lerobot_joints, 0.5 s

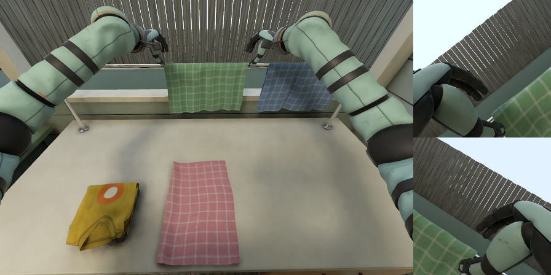R joints 82 42 -33 68 70 -60 49, 738 -146 1193, 44 38 -82, 87 6 49, 43, tips 13 12 105, 18 68 106, 3 67 105. L joints 88 46 -47 70 66 -60 59, 737 141 1193, 47 -24 -85, -86 6 -50, 43, tips 12 -11 104, 18 -67 105, 3 -67 105. Torso joints 244. Base. Head 0 36. Camera 149 0 1374, 73 0 -68, 0 -100 0
{"right_j1.pos": 82.0, "right_j2.pos": 42.5, "right_j3.pos": -32.9, "right_j4.pos": 67.9, "right_j5.pos": 69.9, "right_j6.pos": -60.0, "right_j7.pos": 48.7, "right_grip.pos": 54, "right_thumb_x.pos": 12.7, "right_thumb_y.pos": 11.7, "right_thumb_z.pos": 104.9, "right_index_x.pos": 18.0, "right_index_y.pos": 67.7, "right_index_z.pos": 105.6, "right_middle_x.pos": 3.3, "right_middle_y.pos": 67.3, "right_middle_z.pos": 105.4, "left_j1.pos": 88.4, "left_j2.pos": 46.2, "left_j3.pos": -46.9, "left_j4.pos": 70.4, "left_j5.pos": 66.1, "left_j6.pos": -60.4, "left_j7.pos": 59.3, "left_grip.pos": 54, "left_thumb_x.pos": 12.1, "left_thumb_y.pos": -11.3, "left_thumb_z.pos": 104.4, "left_index_x.pos": 17.8, "left_index_y.pos": -67.0, "left_index_z.pos": 105.3, "left_middle_x.pos": 3.5, "left_middle_y.pos": -67.2, "left_middle_z.pos": 105.3, "t1.pos": 243.5, "forward.pos": 0.0, "left.pos": 0.0, "turn_left.pos": 0.0, "pan.pos": 0.0, "tilt.pos": 35.6}

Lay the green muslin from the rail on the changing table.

{"right_j1.pos": 84.1, "right_j2.pos": 37.2, "right_j3.pos": -33.3, "right_j4.pos": 55.0, "right_j5.pos": 69.9, "right_j6.pos": -52.5, "right_j7.pos": 38.2, "right_grip.pos": 53, "right_thumb_x.pos": 12.9, "right_thumb_y.pos": 12.2, "right_thumb_z.pos": 104.9, "right_index_x.pos": 17.9, "right_index_y.pos": 67.1, "right_index_z.pos": 105.6, "right_middle_x.pos": 3.4, "right_middle_y.pos": 66.5, "right_middle_z.pos": 105.4, "left_j1.pos": 89.2, "left_j2.pos": 40.6, "left_j3.pos": -47.5, "left_j4.pos": 58.6, "left_j5.pos": 64.9, "left_j6.pos": -53.2, "left_j7.pos": 51.2, "left_grip.pos": 52, "left_thumb_x.pos": 13.1, "left_thumb_y.pos": -12.3, "left_thumb_z.pos": 104.4, "left_index_x.pos": 17.8, "left_index_y.pos": -67.1, "left_index_z.pos": 105.3, "left_middle_x.pos": 3.5, "left_middle_y.pos": -66.5, "left_middle_z.pos": 105.3, "t1.pos": 243.5, "forward.pos": 0.0, "left.pos": 0.1, "turn_left.pos": 0.0, "pan.pos": 0.0, "tilt.pos": 35.6}
